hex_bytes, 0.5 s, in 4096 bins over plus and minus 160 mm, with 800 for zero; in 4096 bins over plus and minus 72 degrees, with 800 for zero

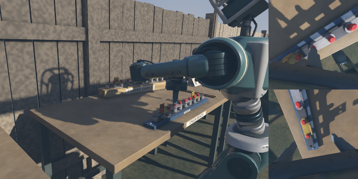R 426 276 1295, 1 100 -1, -75 1 67, 110. L 243 335 1047, 1 100 0, 100 -1 4, 0. Base. Camera 417, 1 25 97, 100 -3 0

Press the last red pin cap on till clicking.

8008008008008008000004EB5095C38037FF800A2E800800800
